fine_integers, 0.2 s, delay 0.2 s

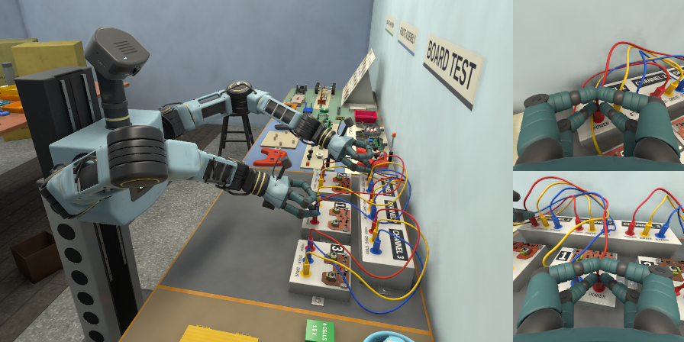R 577 -30 81, 92 15 -37, 16 -99 0, 0, tips 19 -4 109, 19 8 109, -19 9 130, -19 -8 130. L 718 180 111, 88 -34 -33, -36 -93 1, 0, tips 19 4 109, 19 -8 109, -19 -9 130, -19 8 130. Base. Camera 612 -814 539, -21 88 -43, 97 22 -1
57720,-2986,8060,-25197,-2081,-17109,0,1857,-418,10929,1857,820,10911,-1857,913,13027,-1857,-811,13017,71816,17988,11109,23608,-4266,16732,0,1857,426,10930,1857,-803,10918,-1857,-891,13010,-1857,846,13009,0,0,0

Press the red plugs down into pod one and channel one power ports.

57945,-2960,7425,-25317,-2084,-16919,1,1857,-312,10760,1857,517,10735,-1857,-506,12381,-1857,540,12319,72103,17972,10421,23711,-4242,16568,6,1857,318,10785,1857,-549,10770,-1857,557,12314,-1857,-550,12329,18,-6,-6
